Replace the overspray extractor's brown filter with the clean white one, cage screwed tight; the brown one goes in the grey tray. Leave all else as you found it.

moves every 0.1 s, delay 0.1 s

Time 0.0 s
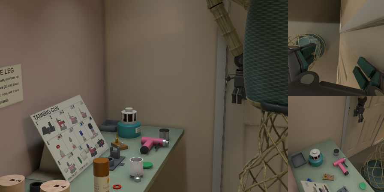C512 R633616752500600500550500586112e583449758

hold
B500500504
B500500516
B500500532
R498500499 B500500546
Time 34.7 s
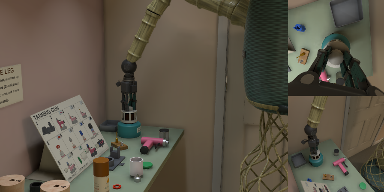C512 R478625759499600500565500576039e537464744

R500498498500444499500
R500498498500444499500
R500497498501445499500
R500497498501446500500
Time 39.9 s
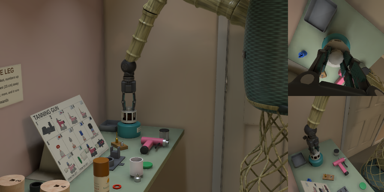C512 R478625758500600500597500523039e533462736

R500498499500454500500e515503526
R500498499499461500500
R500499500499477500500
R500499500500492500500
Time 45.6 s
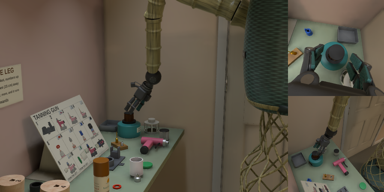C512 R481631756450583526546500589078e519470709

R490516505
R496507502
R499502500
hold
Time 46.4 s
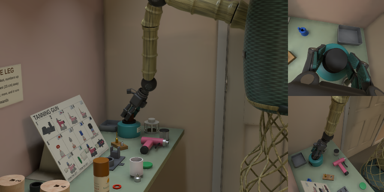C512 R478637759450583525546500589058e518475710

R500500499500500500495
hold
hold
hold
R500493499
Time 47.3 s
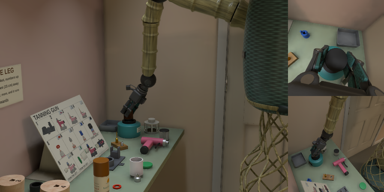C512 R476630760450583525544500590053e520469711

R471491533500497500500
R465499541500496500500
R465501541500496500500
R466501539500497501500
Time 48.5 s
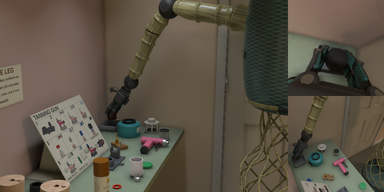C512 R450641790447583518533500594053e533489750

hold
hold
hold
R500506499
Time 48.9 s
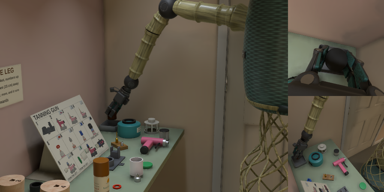C512 R450641789447583518533500594053e533489750

R499515499
R499523500
R499525500
R500521499
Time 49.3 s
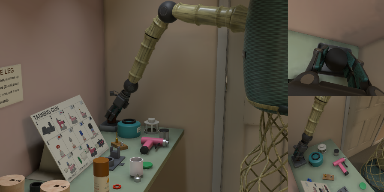C512 R449648789447583518533500594053e532494750

R500513499e496513496
R501508499501499500500
R501507499
R501505500500500500500
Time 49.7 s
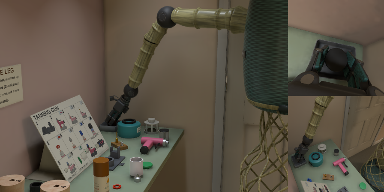C512 R449655789447583518532500595053e531502749

hold
hold
hold
R500499499500500500517
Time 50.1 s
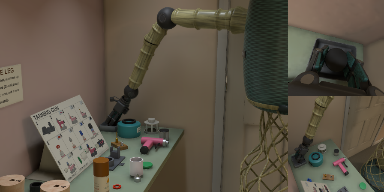C512 R449655789447583518532500595053e531503750

R500498499
hold
R501496499
R503489498
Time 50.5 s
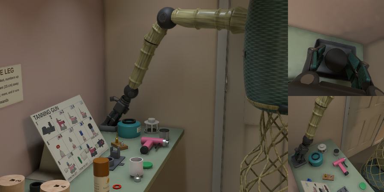C512 R449655789447583518532500595070e531502750

R506478497
R508465496
R512458494500500499500
R521463486
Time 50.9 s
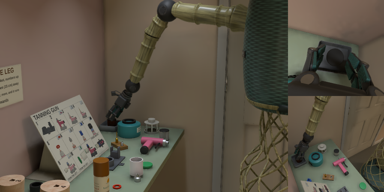C512 R452644788447583518532500595070e532493749

R532474479500500499508
R539487474500499499500
R542496471
R545500470e489486473
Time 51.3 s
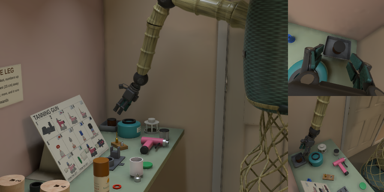C512 R469634778448583517531500595078e530474739

R544501470500500499500e490488475
R544501469e492490478
R544500470499499498500e493492480
R545501470e493494482
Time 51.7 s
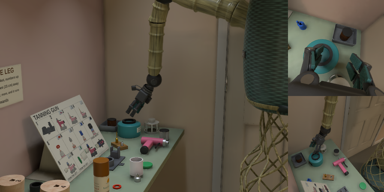C512 R488635766448584517531500595078e527469729

R544500470e493497483
R544501470e493499484
R544501470500500499500e494501487
R544501470500499499500e494502489
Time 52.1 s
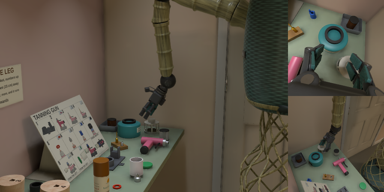C512 R507635754449584517531500595078e524468722

R544500470e494505489
R544500471499499499500e494507490
R543501471e494510492
R540504473
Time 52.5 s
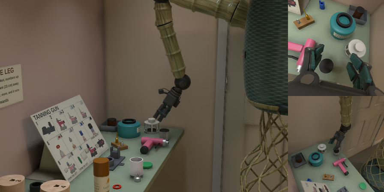C512 R524634743450585516530500595078e522470718

R535508476500500499500
R521513485
R508517493
R501512498
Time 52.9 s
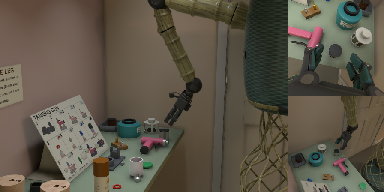C512 R537640735451585516530500595078e518480716

hold
hold
hold
R494509502
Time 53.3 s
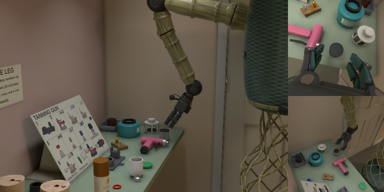C512 R537641734451586516530500595078e518481716

R488519504
R484527505
R482529505
R486525504500499500500
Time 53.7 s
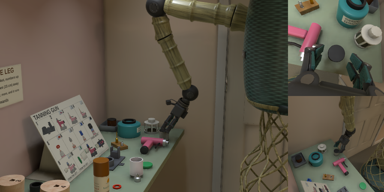C512 R531650736451586515530500595078e517487717

R490517503500499500472
R495509501
R498503500
hold
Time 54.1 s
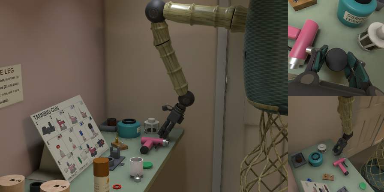C512 R527656737450586515529500596053e516494717

R500500500500500500495
hold
hold
hold
hold
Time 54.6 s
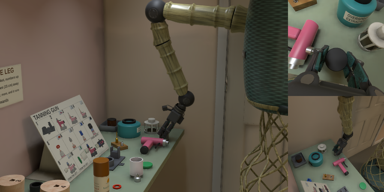C512 R527656737450586515529500596053e516494718

R500489499500501500500
R500477500
R500464500500502500500
R499455499500503500500e507451492
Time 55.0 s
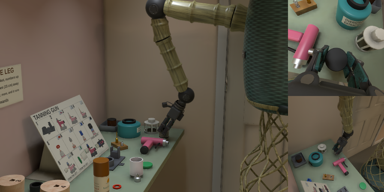C512 R527650737451586515530500595053e517489717

R493450502500503500500
R485452506500503500500
R472465512500504499500
R461478518500504500500
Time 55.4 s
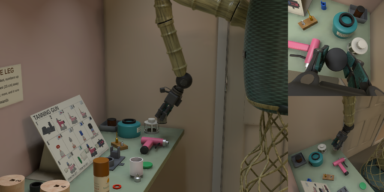C512 R523630739452586518534500594053e521467715

R453489521500504500500
R451496521500504500500
R451499521501504500500
R452500521501503500500
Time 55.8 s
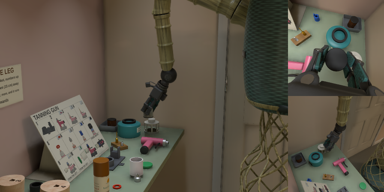C512 R503626748453586520540500592053e525458715

R454500520500503501500
R458501518500503501500
R467502514500503500500
R478502510
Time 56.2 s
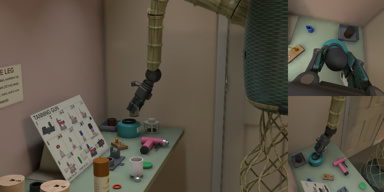C512 R483627756454586523544500590053e525460717

R489500505
R497499501500501501500
hold
R501499499
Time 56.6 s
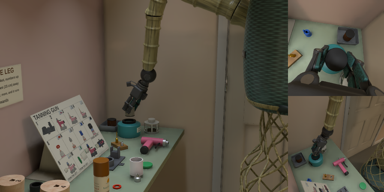C512 R479627758454586523546500589053e525462718

R500500499500500499500
R498505501498500496500
R496510502496500492500
R496512503495500490500
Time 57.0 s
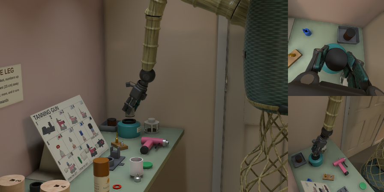C512 R479629758458588522546500589053e525462719

R497512502495500490500
R499509500496500494500
R500505500
R499501500
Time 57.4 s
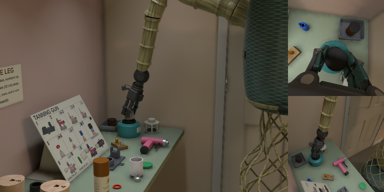C512 R478633759468593516546500589053e527465727

R497500501
R497500501501500501500
R499501500501500502500
R501502498503500505500
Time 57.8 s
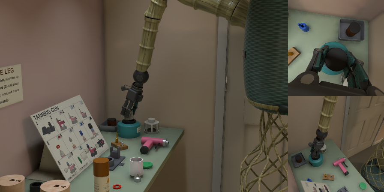C512 R476634759467593517546500589053e527466728

R503503497505500509500
R504503497505500509500e486510475
R505504497504500507500e488511479
R504505498503500505500e492510488
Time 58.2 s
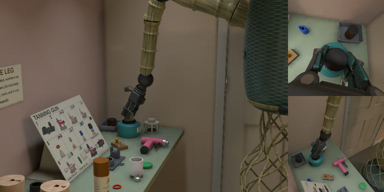C512 R478635758456587523546500589053e522470718

R502505499e496507495
R501503499
hold
hold
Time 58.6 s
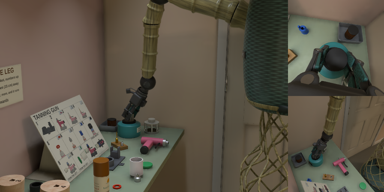C512 R478637758454586524546500589053e521472717

R501499499500500500523
hold
R500498500
R501496499
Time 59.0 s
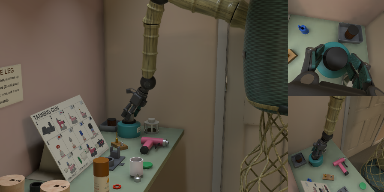C512 R478637758454586524546500589076e521471717

R505490497500499499500
R511483495500499498500
R519474494498497494500
R526469497495494488500
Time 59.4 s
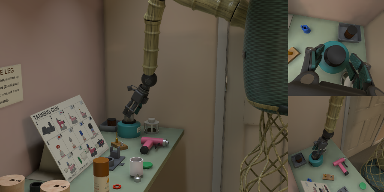C512 R482632757456587523545499589076e522467716

R533477509494493485500
R538491521494493485500
R540500528494492485500
R539504529494492484500
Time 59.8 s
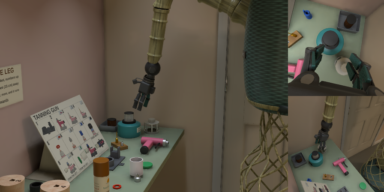C512 R496624762473595512535498594076e536453733

R535513525494492484500
R528521520494493485500
R517524511495495488500
R507521505497496491500
